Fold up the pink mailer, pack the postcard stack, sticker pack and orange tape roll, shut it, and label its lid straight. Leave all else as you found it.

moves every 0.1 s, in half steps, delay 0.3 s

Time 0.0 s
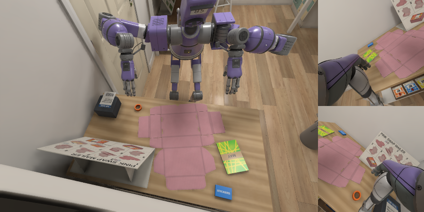C558 R451657381500600500493500400096t515488623i521606624m504606625r487607622e413619469 L570662377500600500507500600096t515512623i521394624m504394625r487393622e642641415

hold
R500496500 L500496500
R500488500e502486502 L500488500e495500495
R500478502e503472506 L500478502e493496493
R500468502e503460506 L500468502e493486495
R500458500e505452505 L500458500e493478497
R500448500498500500500e507448507 L500450500498500500500e491472494
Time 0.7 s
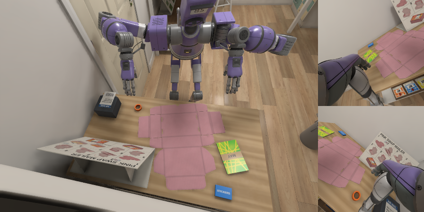C558 R451655381500600500493500400096t515488623i521606624m504606625r487607622e413618469 L570660377500600500507500600096t515512623i521394624m504394625r487393622e642641415

R500452500e507450507 L500452500e491472494
R500460500e505456503 L500460500e493474497
R500464500e502458502 L500462500e494472499
R500458500e503454504 L500458500e494466499
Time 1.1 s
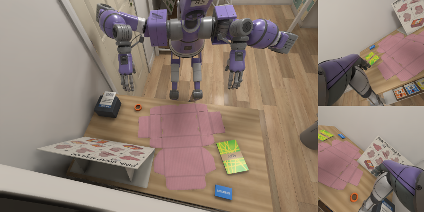C558 R451645381500600499493499400096t515488623i521606624m504606625r487607622e414608470 L571651378500600499507501600096t515512623i521394624m504394625r487393622e640637414

R500456500e505450503 L500458500e494464499
R500454500e505450503 L500456500e494464499
R500454500e505450503 L500454500e494464499
R500454500e505450505 L500454500e494462501
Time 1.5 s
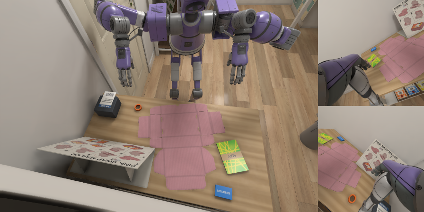C558 R451636381500600499493499400096t515488623i521606624m504606625r487607622e416596471 L571641378500600499507501600096t515512623i521394624m504394625r487393622e638629413

R500458500e505452503 L500458500e496464501
R500462500e503456504 L500460500e496464503
R500456500e503454504 L500458500e496462503
R500454500e505452505 L500456500e494462503
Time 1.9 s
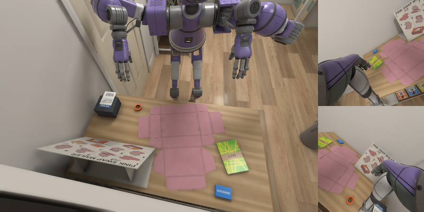C558 R451627381500600499493499400096t515488623i521606624m504606625r487607622e416588472 L571633378500600499507501600096t515512623i521394624m504394625r487393622e638623413

R500458500e505452505 L500458500e494464503
R500462500e503454506 L500460500e496466503
R500458500e503452506 L500458500e497464505
R500460500e503452506 L500460500e497464507
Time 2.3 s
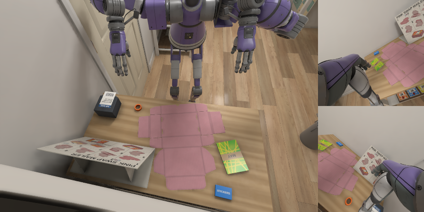C558 R451617381500600499493499400096t515488623i521606624m504606625r487607622e418575473 L571623378500600499507501600096t515512623i521394624m504394625r487393622e637613414

R500458500e505448505 L500458500e495462507
R500460500e505448505 L500460500e495464507
R500462500e505448505 L500462500e496466509
R500466500e505448503 L500466500e496466513
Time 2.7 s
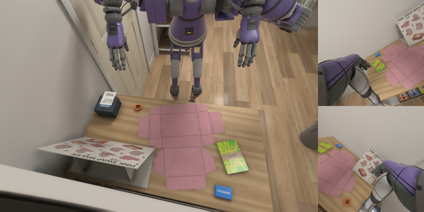C558 R451608381500600499493499400096t515488623i521606624m504606625r487607622e419565473 L571614378500600499507501600096t515512623i521394624m504394625r487393622e636605415

R500476498e505450503 L500476500e499472514
R500486498e504464499 L500488498e498486511
R500500498502500500500 L500500498502500500500e494502501
hold
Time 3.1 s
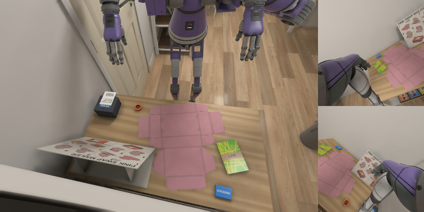C558 R451602381500600500493500400096t515488623i521606624m504606625r487607622e419557474 L571607378500600499507501600096t515512623i521394624m504394625r487393622e635600417

L500498500
hold
hold
R500498500 L500498500 B501500500
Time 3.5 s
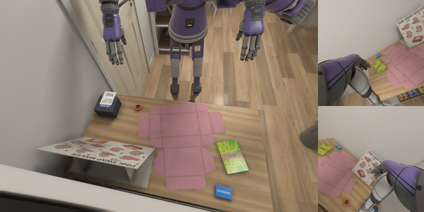C558 R451602381500600501493501400096t515488623i521606624m504606625r487607622e420552473 L570607377500600501507499600096t515512623i521394624m504394625r487393622e634599418

B509501502
B522502505
B538503508
B551503510
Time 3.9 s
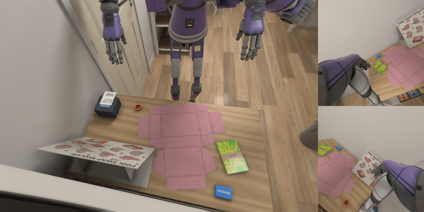C558 R451601381500600500493500400096t515488623i521606624m504606625r487607622e420552473 L571607377500600500507500600096t515512623i521394624m504394625r487393622e634599418

B557504511
B556504511
B552504511
B541503509
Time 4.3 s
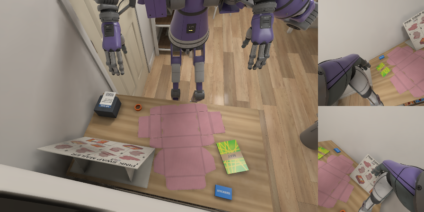C558 R454602358500600501496501400096t515488623i521606624m504606625r487607622e421552450 L574607358500600500504500600096t515512623i521394624m504394625r487393622e637599400

B526502505
hold
hold
hold
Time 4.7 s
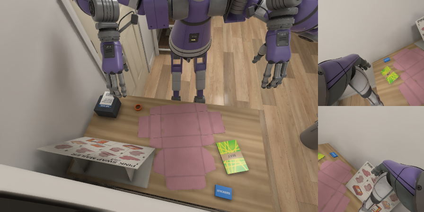C558 R457602338500600501498501400096t515488623i521606624m504606625r487607622e422552432 L577608341500600501502499600096t515512623i521394624m504394625r487393622e639599387

hold
hold
hold
hold
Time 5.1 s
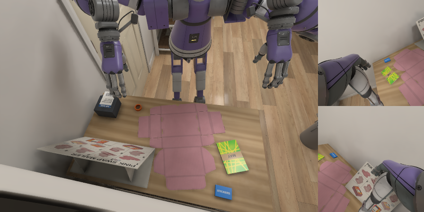C558 R457601339500600500498500400096t515488623i521606624m504606625r487607622e422552429 L577607342500600500502500600096t515512623i521394624m504394625r487393622e639599385

hold
hold
hold
hold
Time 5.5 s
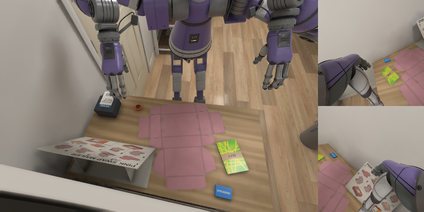C558 R457601339500600500498500400096t515488623i521606624m504606625r487607622e422552429 L577607341500600500502500600096t515512623i521394624m504394625r487393622e639599385

R496502501
R490506502
R482512503
R472518505500502502500e481530508
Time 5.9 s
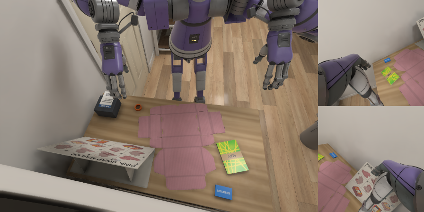C558 R457602338500600500498500400096t515488623i521606624m504606625r487607622e422552429 L577607341500600500502500600096t515512623i521394624m504394625r487393622e639599385

R465526507e475542509
R459536510499504504500e472552513
R453542511e472560515
R452552513501504504500e470572516
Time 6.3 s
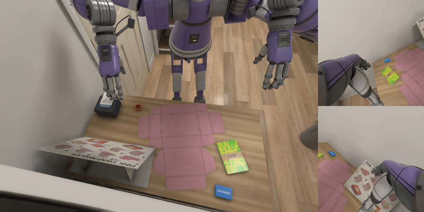C558 R452605339499600500497500400096t515488623i521606624m504606625r487607622e418558431 L577607341500600500502500600096t515512623i521394624m504394625r487393622e639599385

R452558513501504504500e472582515
R456568514501504504500e476590515
R462576513501502504500e480602514
R468582514501502504500
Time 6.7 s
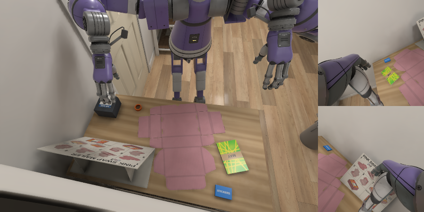C558 R442616342497600500494500400096t515488623i521606624m504606625r487607622e412573434 L577607341500600500502500600096t515512623i521394624m504394625r487393622e639599385

R476586513503504504500
R488588512503504504500e506616509
R500594512503504504500e517626505
R514590508e529626501
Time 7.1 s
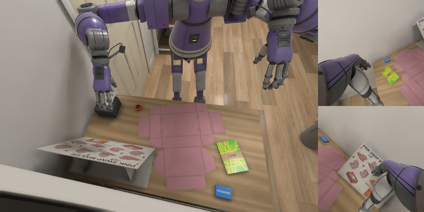C558 R435632344495600500492500400096t515488623i521606624m504606625r487607622e409596437 L577607341500600500502500600096t515512623i521394624m504394625r487393622e639599385

R527586503500502502500e538620497
R539582503e551622492
R549572499500502500500e561614489
R558566497500504500500e569606487
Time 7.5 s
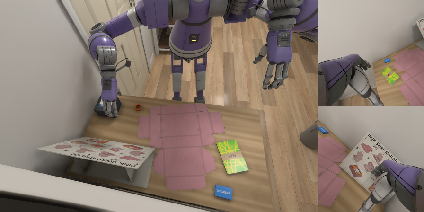C558 R437652346493600502490501400096t515488623i521606624m504606625r487607622e415622437 L577607341500600500502500600096t515512623i521394624m504394625r487393622e639599385

R564554496e574596484
R570546495500502498500e582588483
R570536495499502496500e582576483
R570526495497504496500e582564483
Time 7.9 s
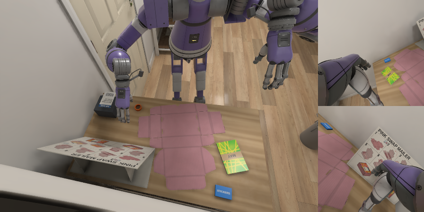C558 R448665346493600502488501401096t515488623i521606624m504606625r487607622e429645434 L577607341500600500502500600096t515512623i521394624m504394625r487393622e639599385

R571518497e582556483
R569512497499502496500e580546481
R560506497499502496500e572536482
R552502496499502496500e564526484
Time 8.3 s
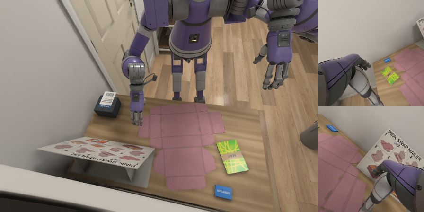C558 R461671345496600500486500401096t515488623i521606624m504606625r487607622e442656432 L577607341500600500502500600096t515512623i521394624m504394625r487393622e639599385

R544500498500504498500e557520487
R536498499500502498500e547514489
R529498501500502498500e533510492
R518498501e523506494
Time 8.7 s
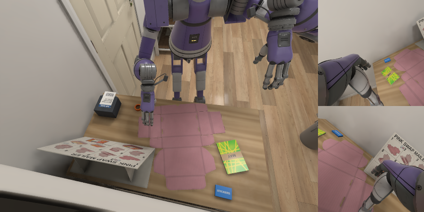C558 R475672345499600500484500401096t515488623i521606624m504606625r487607622e460665428 L577607341500600500502500600096t515512623i521394624m504394625r487393622e639599385

R510498500500500498500
hold
hold
hold
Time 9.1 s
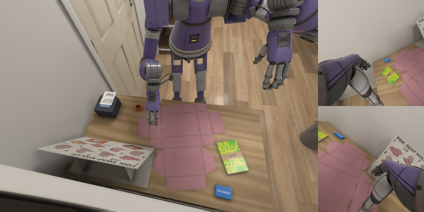C558 R479672345500600500483500401096t515488623i521606624m504606625r487607622e465667427 L577607341500600500502500600096t515512623i521394624m504394625r487393622e639599385

B500499500
B501493500
B503485500
B505476501
B506472501
B506469501
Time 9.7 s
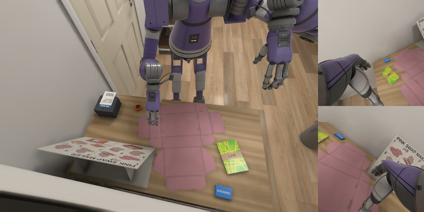C558 R478671345500600500483500401096t515488623i521606624m504606625r487607622e463667426 L576607341499600500502500600096t515512623i521394624m504394625r487393622e636599384

B505472500
B504478500
B503486500
hold
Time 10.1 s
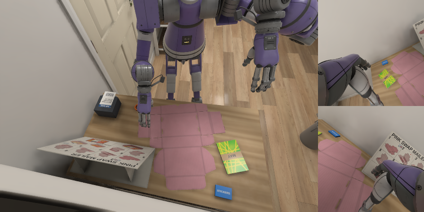C558 R466672342500600500484500401096t515488623i521606624m504606625r487607622e451667424 L564607339500600500502500600096t515512623i521394624m504394625r487393622e624599383

hold
hold
hold
hold
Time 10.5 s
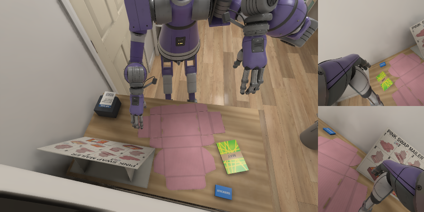C558 R460672341500600500484500401096t515488623i521606624m504606625r487607622e447667423 L558607338500600500502500600096t515512623i521394624m504394625r487393622e620599382

hold
hold
hold
Rm500497500
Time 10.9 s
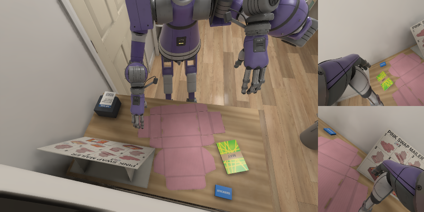C558 R461672341500600500484500401096t515488623i521606624m504606625r487607622e447667423 L559607338500600500502500600096t515512623i521394624m504394625r487393622e621599382

Ri498500500m500480498r500487501
Ri496500500m500453483r500460494
Ri495500500m502445459r502439468
Rm502461454r503450451
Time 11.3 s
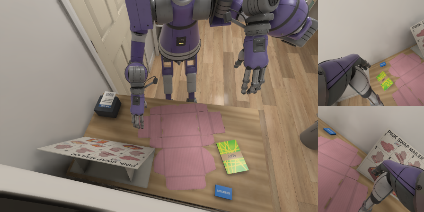C558 R461672341500600500484500401096t515488623i521606624m504606625r487607622e447667423 L559607338500600500502500600096t515512623i521394624m504394625r487393622e621599382

Ri498500500m502485468r503477453
hold
Rm500500496r500500491
Rt500501500i500499500r500500498
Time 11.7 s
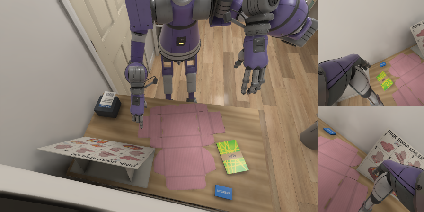C558 R461672341500600500484500401073t515488623i516605624m506546588r489544592e447667423 L559607338500600500502500600096t515512623i521394624m504394625r487393622e621599382

R504508489502512500500t500506501i500493501 L496526501500512500500e517502517
R507520474506526497500t500511501i500489501 L490562502500528500500e531514537
R511528463509536494500t500514500i500486498 L488586502500538500500
R513528461509540494500t500513495i500486491e522492455 L488590502500540500500
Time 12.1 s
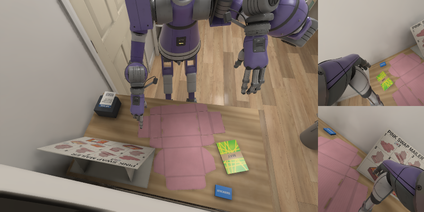C558 R461672341500600500484500401071t515488623i515605624m506544574r490540567e447667423 L559607338500600500502500600096t515512623i521394624m504394625r487393622e621599382

R512530465509538496500t500512489i500486484e499488453 L488592502500540500500
R509528464509538496500t500512484i500489486e497486454 L485590505500540502500
R510534466509538496500t501510487i501491492e506484458 L485588505500540502500
R512546465507538497500i500497497e503484463 L488590502500540502500
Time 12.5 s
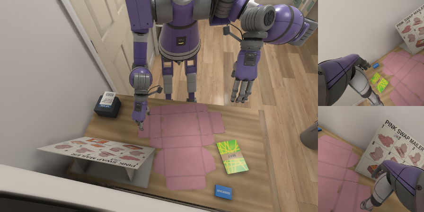C558 R464677335504600505462506408047t515504623i516587622m506544574r490540566e454667416 L557622338500600500525500597096t515512623i521394624m504394625r487393622e626604389

R507556472506530497500t500503497i500497499e493488475 L488590502498540500500
R501564482504520497500t500503500i500499500e496496491 L486590503498540500500
R497570493502512498500t500504499i501496499m500500499r500500499e501504508 L485590505500540500500
R496570499t500503500i500499500m500499500 L486588503500538502500
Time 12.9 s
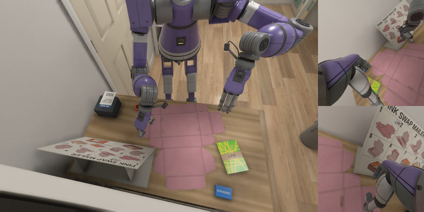C558 R466684328509599510438513423027t516517607i516575608m506544574r490540566e454663407 L554641339500600501552499585096t515512623i521394624m504394625r487393622e630612396

R496550501t500502499i500497499 L488588502500538502500
Rt500498500i500501500 L486590503500540500500
R500502500t500499500i500499500 L486588503498540500500
Rt500500501i500501501m500501500r500500501 L487590505500540500500
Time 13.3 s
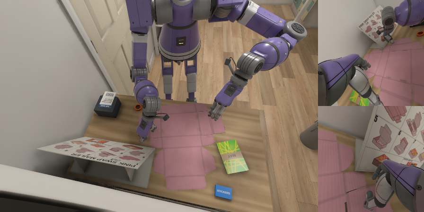C558 R466700326511599512431516430022t516521606i517572607m506543574r490540566e454664408 L551662340500600500576500564096t515512623i521394624m504394625r487393622e629620399

L491562504500528500500
Rt500501500 L496526501
Ri500501500 L500504500
hold
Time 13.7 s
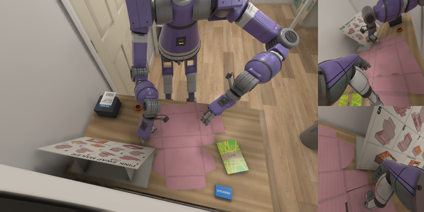C558 R466701326511599511431516430022t516520606i517572607m506543574r490540566e454664408 L548678340500600501590500543096t515512623i521394624m504394625r487393622e625625398

hold
hold
R500508498
R500520500
R500528500
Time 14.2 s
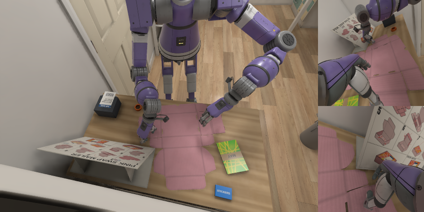C558 R466701326511599511431516430022t516521606i517573608m506544574r490540566e454664408 L548682340500600500592500538096t515512623i521394624m504394625r487393622e624626398

R500528500
R500520500
hold
L500502498
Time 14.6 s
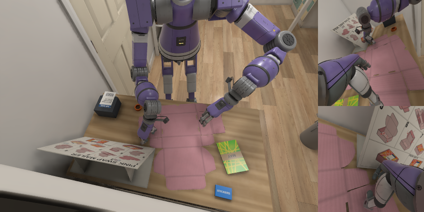C558 R465705325511599511431516430022t516521606i517573607m506544574r490540566e454664409 L548682340500600500592500538096t515512623i521394624m504394625r487393622e624626398

Ri499502503
hold
hold
R509506502i499503504
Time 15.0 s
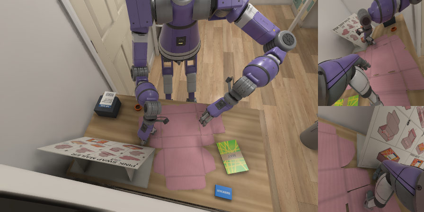C558 R465706325511599510431514430021t516521606i517571606m506544574r490540566e454664409 L548682341500600500592500539096t515512623i521394624m504394625r487393622e624626398

R515500503
R525500503i499503503e505498493
R531502504e502498491
R538504505
R543498510502498500500i500500501
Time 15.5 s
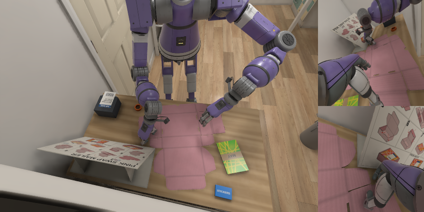C558 R467705325511599510430515430023t516521606i516574608m506544574r490540566e455665409 L548682340500600500592500538096t515512623i521394624m504394625r487393622e624627398

R528472519500490500500i500499501
R511446528496482501500
R508450543491474504500i500498499
R521474555489468506500i500499498
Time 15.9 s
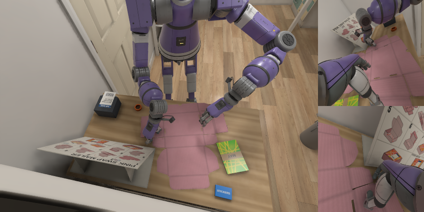C558 R474704327511599511431515429023t516521606i516575609m506544574r490540566e457665409 L548682340500600500592500539096t515512623i521394624m504394625r487393622e624627398

R530490560489464506500
R531492559487462505500e458502559 L494502499
R532494561487462505500 L456506492
R530494562489462504500 L415512483
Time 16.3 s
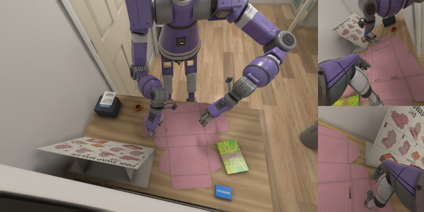C558 R477696336506600505446508416022t516521606i516573608m506544574r490540566e450667419 L548682340500600500592500539096t515512623i521394624m504394625r487393622e624627398

R530494562489464504500 L399520480
R532492563487464505500 L405528479
R534494563487464505500 L432544486
R537498564489462504500 L458556492
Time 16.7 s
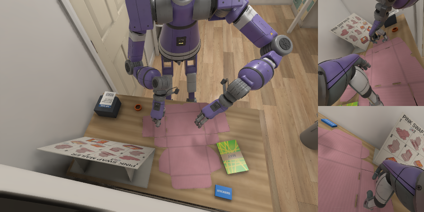C558 R483694349502600497471497404022t516521606i516573608m506544574r490540566e441666431 L536684338500600501592500538096t515512623i521394624m504394625r487393622e615632390

R541506568488464502500e460480546 L479558496
R546518571486466501500e466480547 L487552496
R544534561488470500500e478484545 L493544497
R537546548492476500500 L498538498
